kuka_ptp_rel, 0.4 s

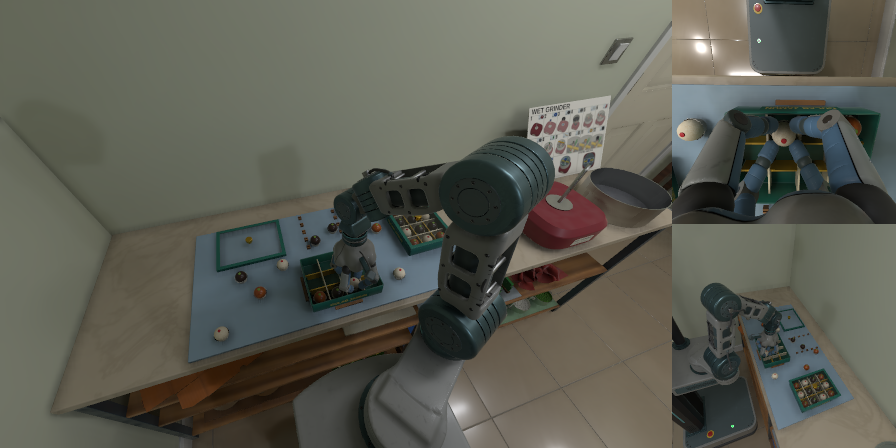R joints 55 -79 4 132 -4 50 -19, 378 -20 62, -12 0 -99, 69 72 -8, 28, tips 0 -24 157, 24 0 157, 0 23 157, -24 0 157. Torso joints 513. Base. Camera 17 140 705, 66 -20 -73, -29 -96 0

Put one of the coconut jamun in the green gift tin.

PTP_REL {A1 0.04, A2 0.12, A3 0.59, A4 0.33, A5 0.08, A6 -0.92, A7 -0.26}
GRIP(12.8)
